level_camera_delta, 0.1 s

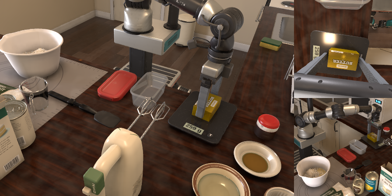R 225 509 656, 0 100 0, 54 0 84, 114. Camera 557, 3 60 80, 100 -5 0

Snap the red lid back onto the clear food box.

R500481500500500500500
